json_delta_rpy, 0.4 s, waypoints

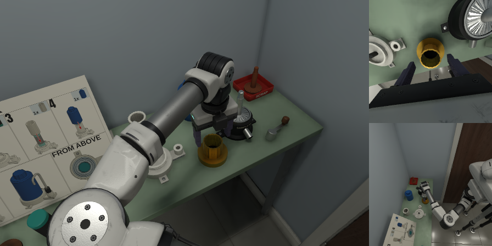R 659 -125 91, 1 0 -100, -25 -97 0, 80. Camera 349 152 601, 58 -35 -73, -58 -81 -7

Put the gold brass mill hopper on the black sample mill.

{"arm": {"position": {"x": 1.0, "y": -0.1, "z": -41.9}, "grip": 0.70}}
